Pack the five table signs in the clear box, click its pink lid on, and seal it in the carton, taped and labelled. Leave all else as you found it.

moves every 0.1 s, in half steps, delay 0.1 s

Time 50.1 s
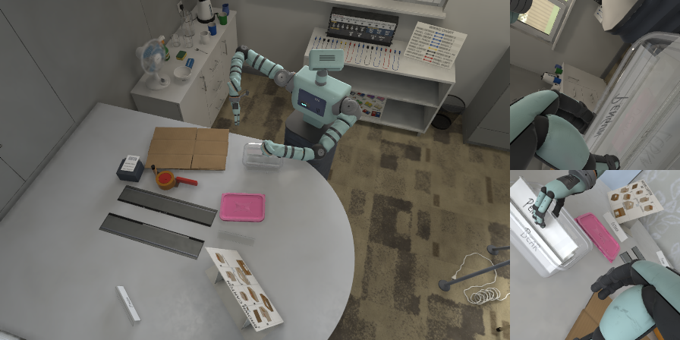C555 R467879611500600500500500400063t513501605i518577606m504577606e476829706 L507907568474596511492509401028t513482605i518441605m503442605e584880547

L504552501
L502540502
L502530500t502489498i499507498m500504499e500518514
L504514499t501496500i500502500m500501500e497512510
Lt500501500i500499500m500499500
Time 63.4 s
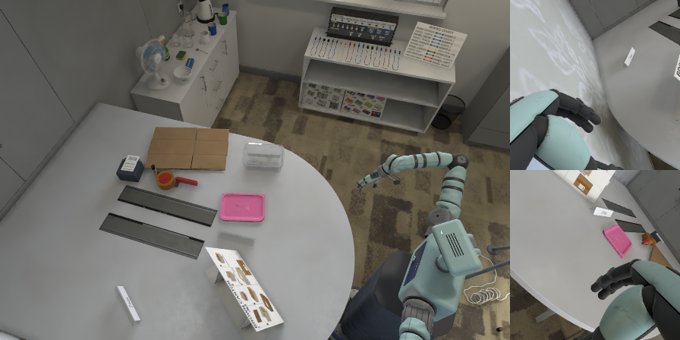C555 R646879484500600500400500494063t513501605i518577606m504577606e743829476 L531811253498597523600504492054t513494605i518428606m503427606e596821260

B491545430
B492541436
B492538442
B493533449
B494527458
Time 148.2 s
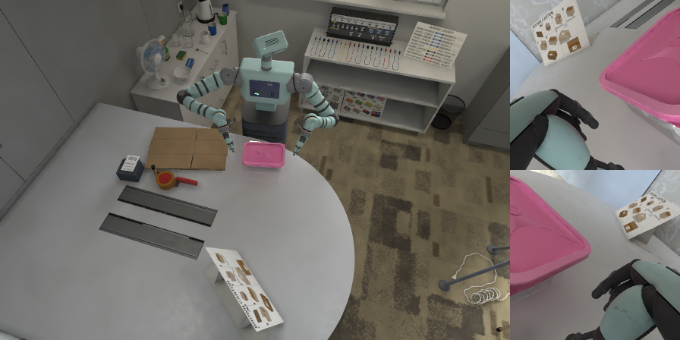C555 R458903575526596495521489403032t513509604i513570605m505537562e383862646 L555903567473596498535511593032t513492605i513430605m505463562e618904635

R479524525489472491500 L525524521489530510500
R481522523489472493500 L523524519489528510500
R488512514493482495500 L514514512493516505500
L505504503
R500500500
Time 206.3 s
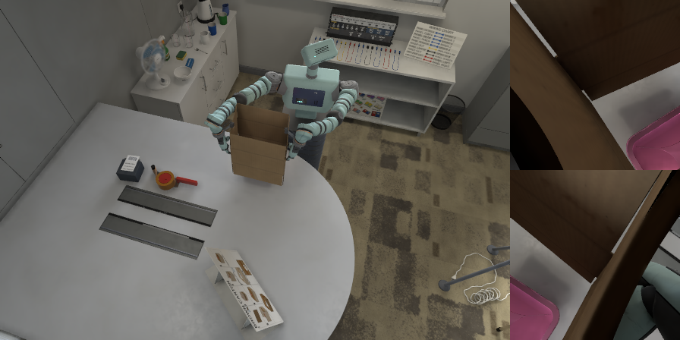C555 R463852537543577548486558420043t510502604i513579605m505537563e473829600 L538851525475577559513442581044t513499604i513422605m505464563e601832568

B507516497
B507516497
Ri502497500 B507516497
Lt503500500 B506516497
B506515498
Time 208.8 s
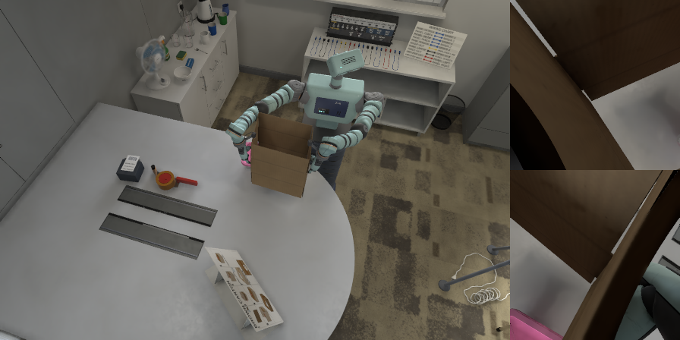C555 R490852520545577546482558420043t509502604i513578606m505537563e503829582 L564851505478577560516442580044t514499604i513421605m505464563e630832544

B502505499
Lt503499501 B502504499
B501503499
hold
Ri503499500 Li504504500 B501501500
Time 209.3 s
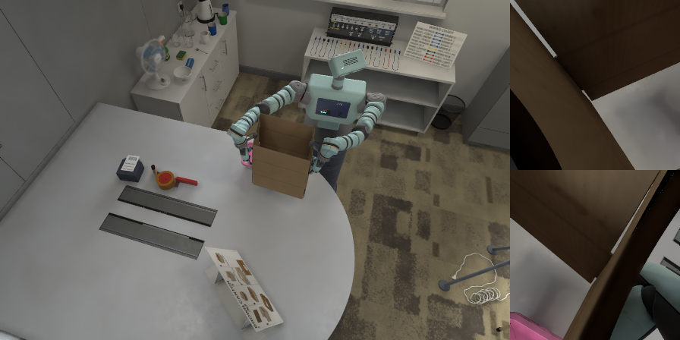C555 R491852519545577546482558420043t509502604i513578606m505537563e505829581 L566851503478577560517442580043t514498604i513421606m505464563e631832542

hold
hold
Ri502499500 B501501499
Lt503500500i504505501 B502501498
B503501497
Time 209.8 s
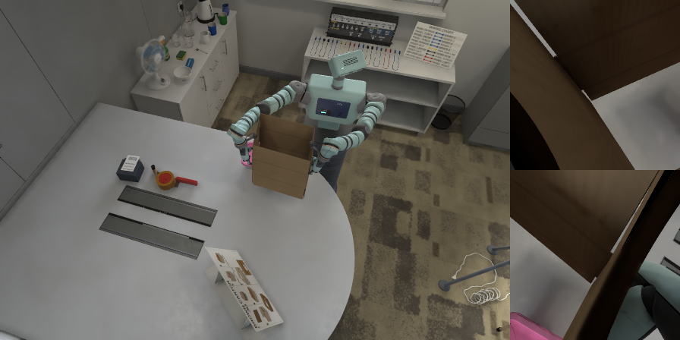C555 R491852519545577546482558421043t510502604i513579605m505537563e505828581 L565851503478577560517442580043t513498604i513421605m505464563e631832542

B504502497
B505502496
Lt503500500 B506502495
B507502494
Lt503501500 B507503494
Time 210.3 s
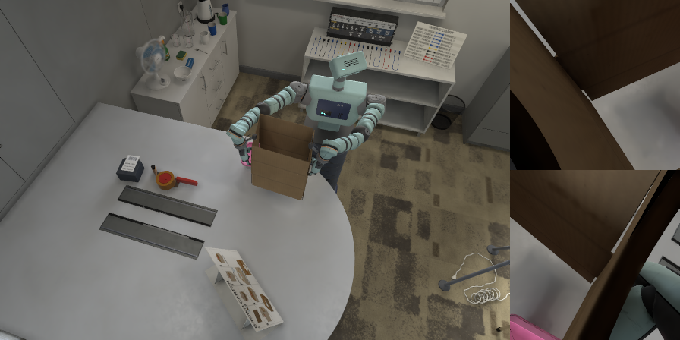C555 R490852518546577545481558421043t510502604i513579605m505537563e505828579 L564851501479577561518442579043t513498604i513421605m505464563e630832538

B508503494
B509503493
Ri502498501 Li504505501 B509503492
B509503492
B509503492
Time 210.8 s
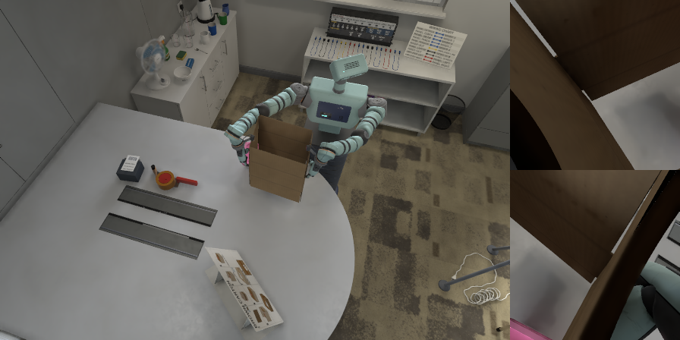C555 R487852517547577544478558421043t510502604i513579605m505537563e504828577 L561851497481577561520442579044t513499604i513422605m505464563e628832533

B510504491
Rt507502501 B510504491
B510503492
L501496508 B509503492
B509504492
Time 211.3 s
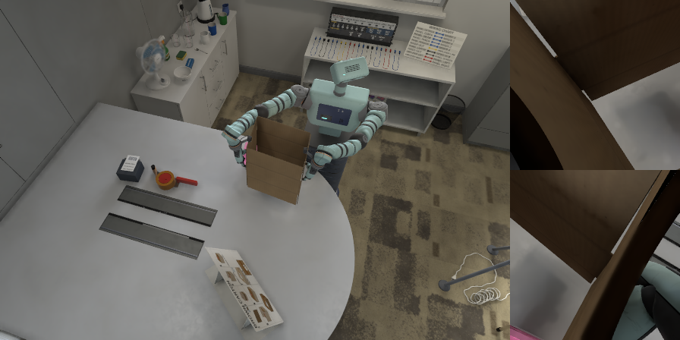C555 R484852515548577542476558422043t510502604i513578606m505537563e503828575 L557851493483577562523442578044t513499604i513422605m505464563e625832527

B509504493
Ri502499500 Lt503500500 B509503493
B508502493
B507502494
B506503494
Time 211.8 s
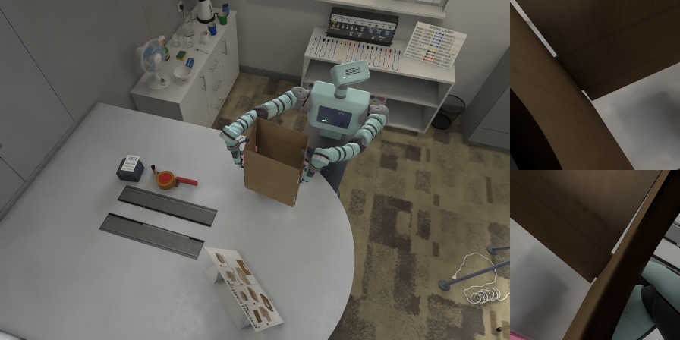C555 R481852514549577541474558423043t510502604i513578605m505537563e502828574 L554851490485577562525442578044t513499604i513422605m505464563e623832522

Li504504501 B506502495
B505502496
Lt503499500 B504502497
Rt507501500 B503501497
hold
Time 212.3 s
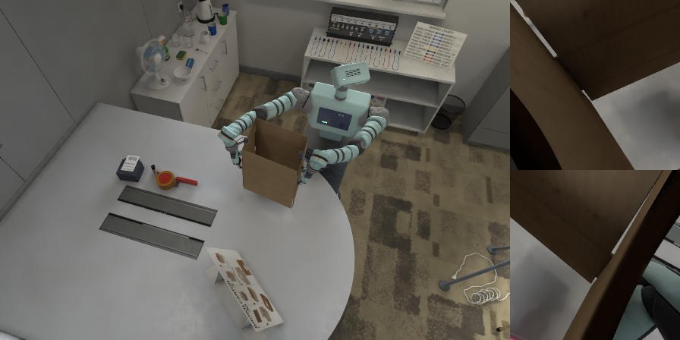C555 R480852513550577540473558423043t509502604i512578605m505537563e501828572 L552851488486577562526442577043t513499604i513421605m505464563e622832518

B501500499
Ri503499501
B501501499
B502501498
B504501497
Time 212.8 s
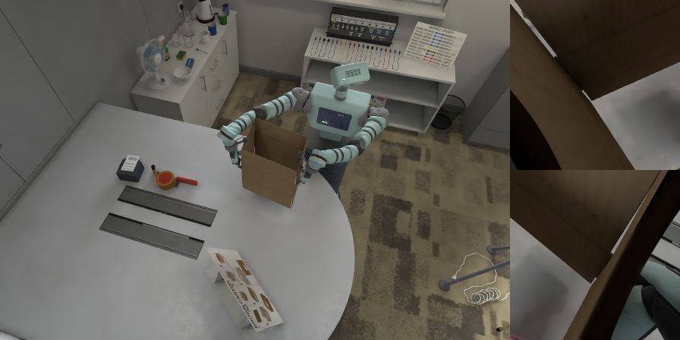C555 R479852514550577540472558423043t509502604i513578606m505537563e501829572 L551851488486577562527442577043t514498604i513421605m505464563e622832518

B505502496
B506502495
B507502494
B508503494
B508503493
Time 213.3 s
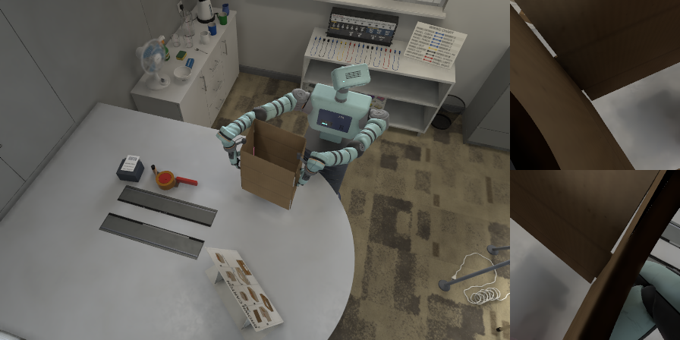C555 R477852512551577539470558424043t509502604i513578606m505537563e500829571 L548851485487577563528442577043t514498604i513421605m505464563e619832514

Ri503500500 B509503492
Ri502500500 B509504492
B509504492
Lt503500500 B510503492
Rt507502501 B510503492
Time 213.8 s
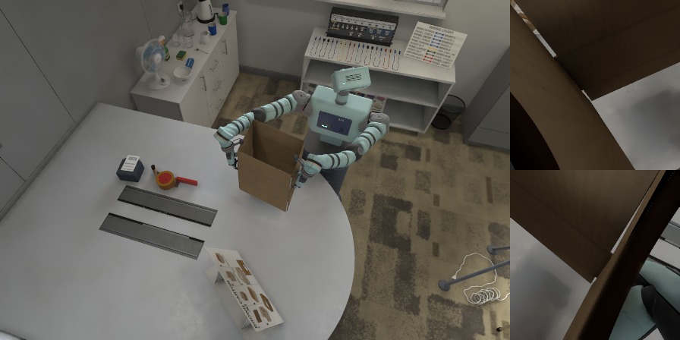C555 R475852511552577537468558425043t509502604i513579605m505537563e499829569 L545851482489577563530442576043t514498604i513421605m505464563e617832509

B509503492
B508503492
B508503493
Rt507501500 B508503494
B507503495
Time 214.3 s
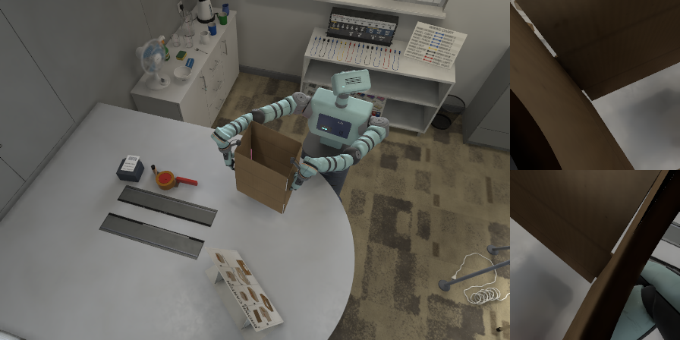C555 R471852510553577536466558426043t509502604i513579605m505537563e498828567 L541851479491577563533442575043t513498604i513421605m505464563e613832503

B505502495
B504501496
B503501497
B502501498
B502501499
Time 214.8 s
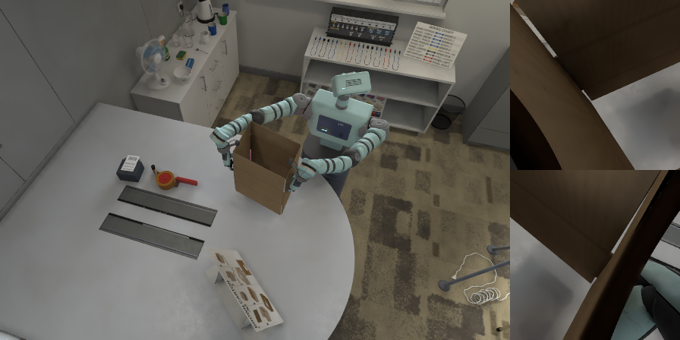C555 R470852510554577535465558426043t509502604i513579605m505537563e497829567 L539851478492577563534442574043t514498604i513421605m505464563e612832501

Ri503499500 B505502496
B510503492
B510503492
hold
hold
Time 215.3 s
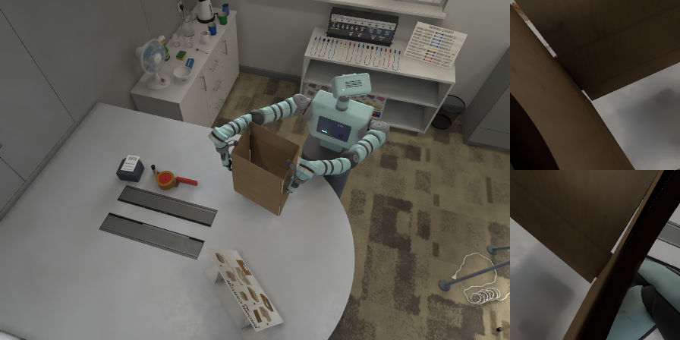C555 R468852507555577534464558427043t510502604i513579605m505537563e497828565 L536852474493577564535442573043t513498604i513421605m505464563e610832497

hold
Ri502499500 Li504505501
hold
hold
Ri502499501
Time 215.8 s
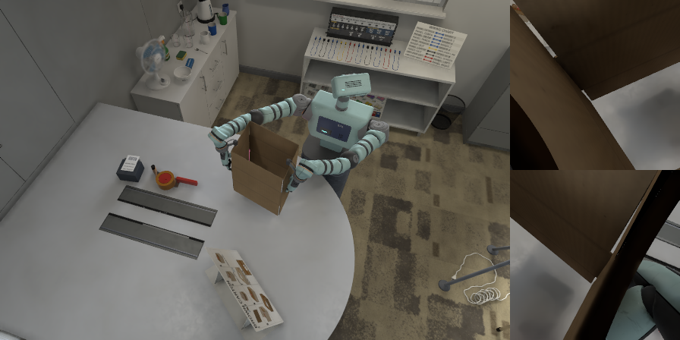C555 R468852510555577534464558427043t510502604i513579605m505537563e496829565 L537851476493577563535442574043t514498604i513421605m505464563e610832497

hold
hold
hold
Rt507502501
Lt502500501
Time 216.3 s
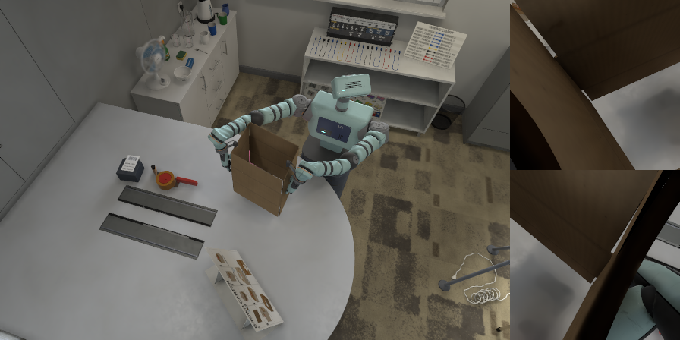C555 R468852509554577534464558427043t509502604i513578605m505537563e496829565 L536851475493577564535442574043t514498604i513421605m505464563e610832497

hold
Ri502500500
hold
Lt503500500
hold
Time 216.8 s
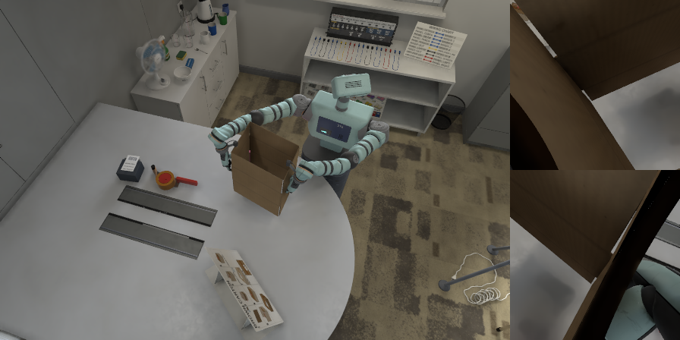C555 R468852509555577534464558427043t509502604i513579605m505537563e496828565 L537851475493577564535442574043t513499605i513422605m505464563e610832497

hold
R539504493 L533502502t503501499
R571514484 L564512493
R584518480500504500500 L577516488503504504500
R586520478500506498500 L579516487
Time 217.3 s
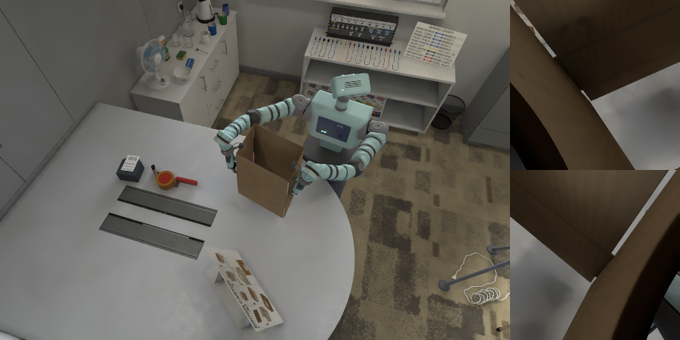C555 R479855506554577534463558427043t508502604i513579605m505537563e491835571 L547854473493577563536443574044t514499604i512422605m505464563e621842487

R582520477i502500501 L577518488504506501500
R578522477498504498500t509502500 L571518488
R571528476498504498500 L567520489
R567530473 L565524487502504502500e552538483
R564534467500504498500 L562530483t501499501
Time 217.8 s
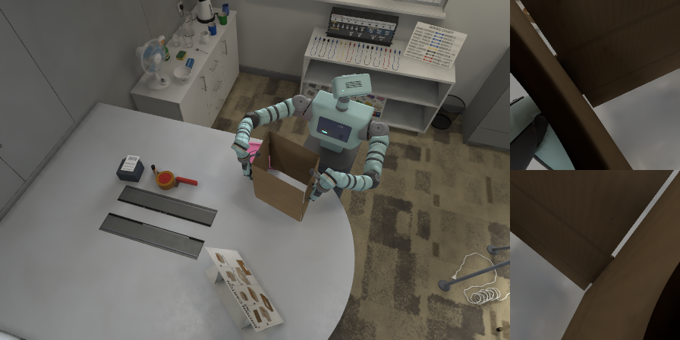C555 R496862500555577533462558428045t507500603i513578606m505537563e490840572 L565860468494577563537443573044t515500604i512422605m505464563e636849480

R563538461t509505501 L560534482
R561540459i502501499 L558538480504504501500e553524491
R559542458t510506501 L556540478i506504500e550526495
R557546458i501502499 L556540478e542538500
R551546463t510507502 L550536481t498501500
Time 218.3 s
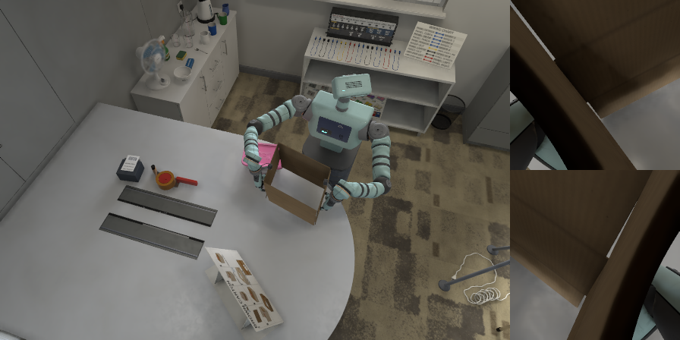C555 R512874487556575534463560429044t506501603i514578605m505537563e496847562 L583873460495576564537442572043t516499605i513423605m505464563e655860477

R534528479i500502500 L529522492500502502500t497501500
Rt510505501 Li505501501
R504500501i501498501
Li505498502
Ri501496501 L497500506i505497501
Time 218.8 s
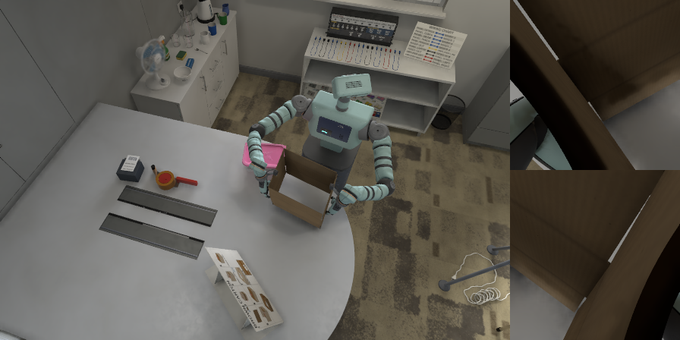C555 R516879485556577532462558428042t505504604i513582605m505537563e498850560 L587876459495577563537442573043t513500605i513425606m505464563e658863478

Rt510503501i501495501 Li506497501
Li506496500
Rt510502501i501494501
Li505496500
hold
Ri502494501 Li505497500
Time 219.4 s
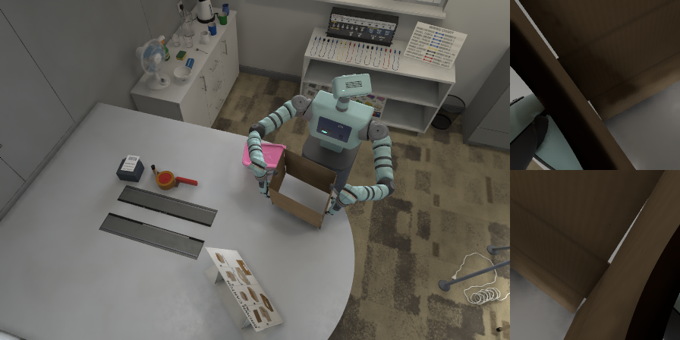C555 R516879484556577532462557428042t505504604i512581605m505537563e497850560 L588876459495577563537442573044t513500605i513422606m505464563e658863478

R503494495494506503500i502494501 L497496506497504505500i505497499
R499492492489508506500i502493501 L499494506489508508500
R497492494485508506500t511503501 L499492508487510510500
R497492496485508508500 L499492510487508510500
R498494498485508508500 L500494512487508510500i505503501
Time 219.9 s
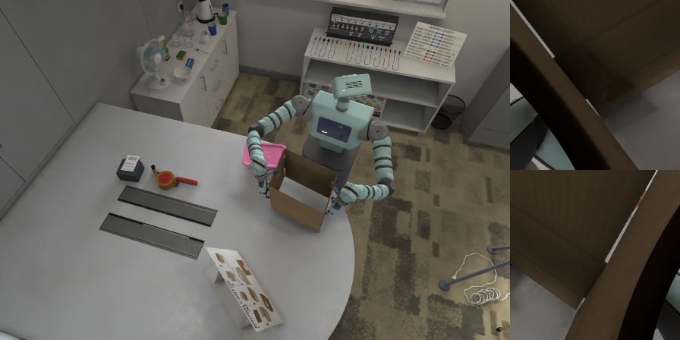C555 R514878482553582522457549424041t505503604i513577606m505537563e495851563 L588875458495583556542451576047t513500605i513417604m505464563e660865478

R498496500485508506500 L500498514487510510500i505505502
R500498502485510506500i500498501 L500502514485510512500i504506502
R502498502485510508500i500499500e494518513 L500504514487508512500e498540512
R502498502t511502501 L500502512493506507500i505505501
Rt511501501i500499500
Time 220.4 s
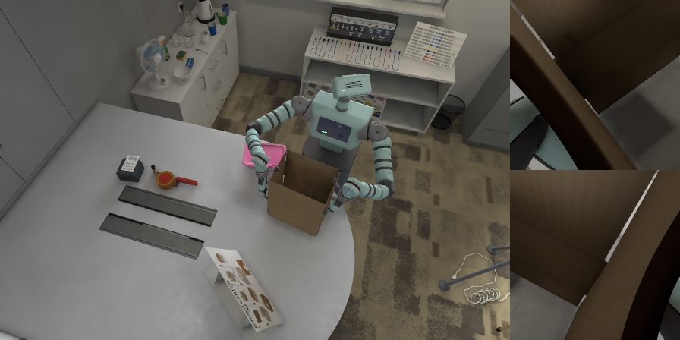C555 R513878482548587507449534421040t505504604i513576606m505537563e493855568 L588877460491589545549465580045t513500605i512421605m505464563e661872480

R504498499500502500500t511500501i501500500
Ri500501500
Rt511500501 L497496506
R504502499502502500500t511499501 L497498505502504502500
R502506498504504497500 L494502503504504501500
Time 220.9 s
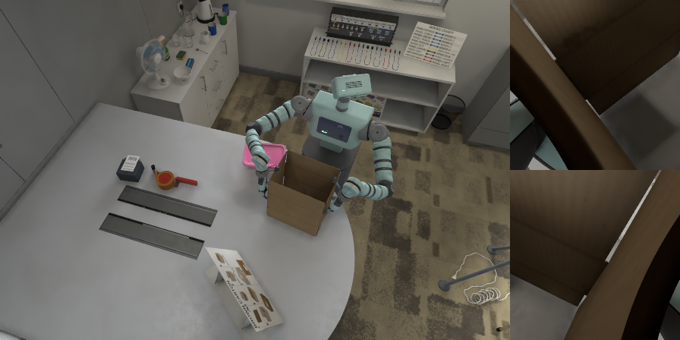C555 R513878482548587507449534421040t506504604i513577606m505537563e493855568 L588877460491589544549465580044t513500605i512423605m505464563e661873480

R501510496504504497500t512499500i501501500 L492504501506502501500
R501510494504502497500t512498500 L494504501506502499500i506500501
R496502501i501502500 L502498500
R491492507 L512490496i506500500
R484474512t510499501 L520472495
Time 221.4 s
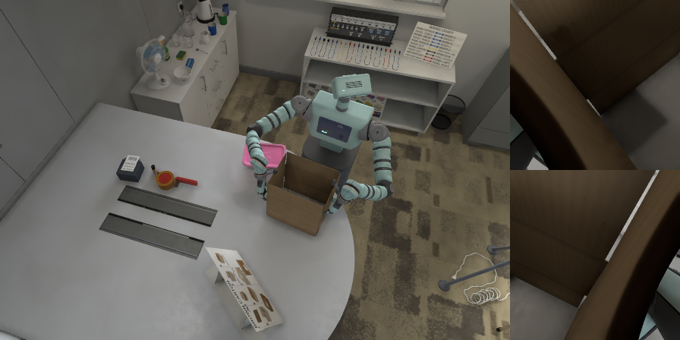C555 R511881481550586510450538422042t510503604i513578606m505537563e493855567 L589879458494588547549462578044t513500605i515422606m505464563e661872480

R476456517t504504501i500499500 L525454493t500504500i502496500
R469450522t497509500i499492500 L534448485500502502500t500505500i498494500
R465450527498500500500t496511500i500489500 L540452482499506504500i496496500e515476494
R479460527492500501500t497509500i500489500 L530462484493514507500i495499500
R497472525486500504500t499509500i500489500 L517474490489522512500
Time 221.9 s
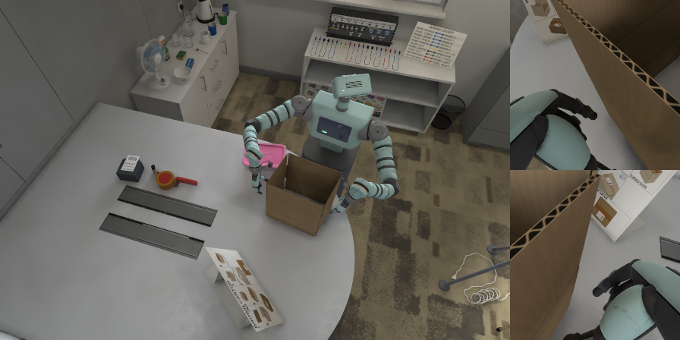C555 R504870486550586508450537422030t514511605i513570606m505537563e490850572 L597868454493588547554464576052t513505605i515417606m505464563e666865478

R507476525484498504500t500508500i500488500 L509478495488526514500
R511478525484496504500t500508500i500487500 L508480497486528514500
R511480523484496504500t500510500i500488500 L506482497486528514500
R511480523484498502500t500509500i500493500 L505482495486528514500e479522507
R511478525484498502500t500503499i501494499 L507482495484528514500
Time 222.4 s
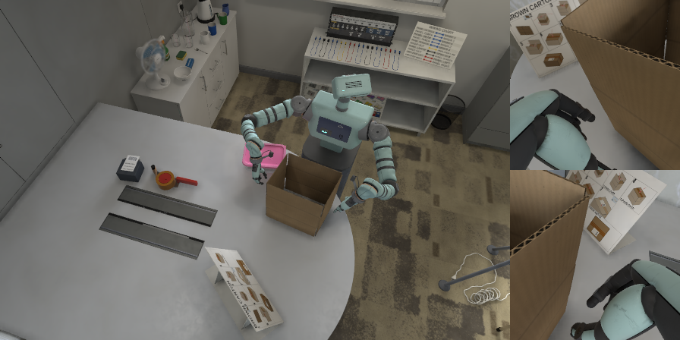C555 R506864491546589496450522416008t513524605i513552606m505537563e486851582 L599863451492592537576482563052t513505605i513417606m505464563e663870479

R513480524484496504500t501511496i502487495m500500498 L508482497486528514500
R511480523484496504500t500501499i500498499m500500499 L508482497486528514500
R511478523484498502500t500506499i501496499m500500499 L507482495486528514500e498500500
R513480522484498502500t500509497i501493497m500500497 L507482495486528514500
R513482522484498504500t501512496i502489495 L510482497485526512500
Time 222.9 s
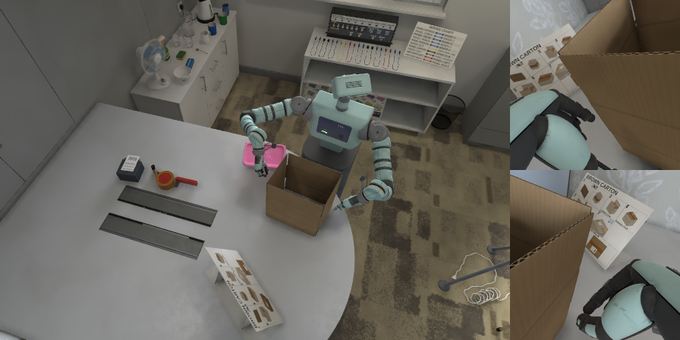C555 R508859497543589483451507413000t513532603i514544604m505537561e483853591 L600858449487596526591501541052t513505605i513417606m505464563e661871480

R508488515490498503500t499496502i498507502m500500502 L506488499491516507500
hold
Ri499507502
L502498500500500500500
Rt500499500 L502498502
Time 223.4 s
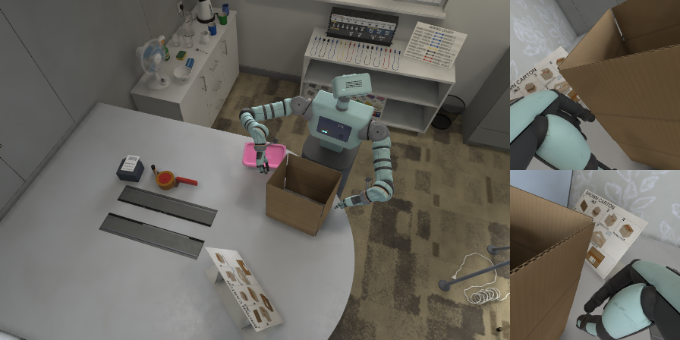C555 R509858499542588478452500412001t512530604i513549605m505537563e483853593 L601857448485596523595507531052t513505605i513417606m505464563e661871480

hold
R503496504
L503496504
R501496504 L503496504
hold
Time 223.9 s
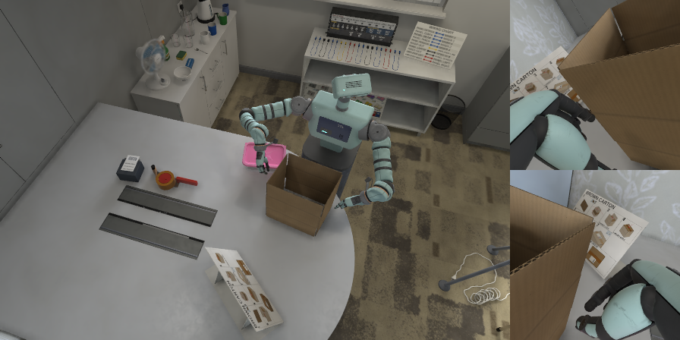C555 R509857499542588478452500412002t512529604i513550605m505537563e483853593 L601857448485596523595507531052t513505605i513417606m505464563e661871480

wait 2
Li500498499
Lt500506499i501492497m499497509
Lt499516494i503483492m498482527
R503498504 Lt500522488i504475486m498448533
Lt498519487i504479486m499436519
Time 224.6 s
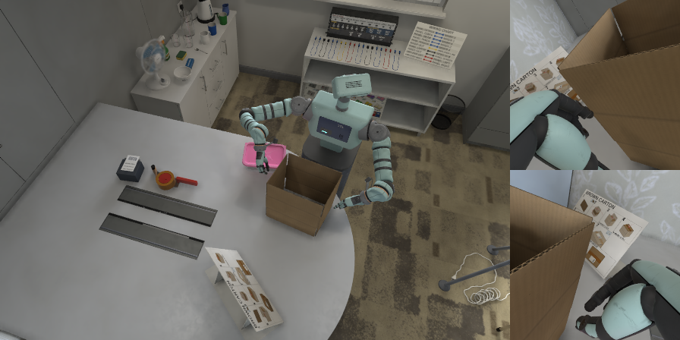C555 R509857499542588478452501412002t512529604i513550605m505537563e483853593 L601857448485596523595507531071t513515602i514408603m504455582e661871480

Li503488490m500444500
Lt500506494i501494494
R502496502
hold
R499504494498500498500 L513506518502500502500t501496504i500504504m500505504
